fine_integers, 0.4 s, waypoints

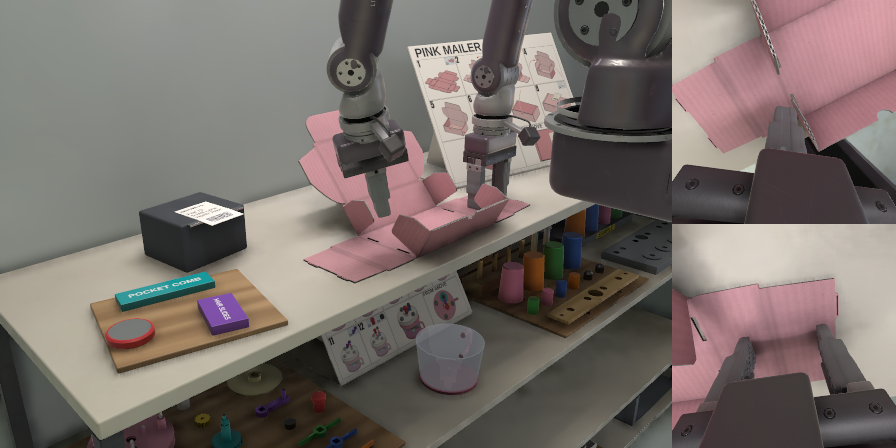R 440 -160 15, 0 0 -100, 2 -100 0, 64. L 421 138 79, 2 -26 -96, -54 -81 21, 0. Base. Camera -221 797 404, 70 -62 -36, -67 -74 -3
44048,-16022,1467,31404,261,14,6381,42056,13813,7950,27724,-8171,1415,0,0,0,0

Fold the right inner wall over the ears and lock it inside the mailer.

43955,-16126,287,31385,409,-45,6400,43143,14718,9350,24233,-18496,1192,5912,-9,-25,0
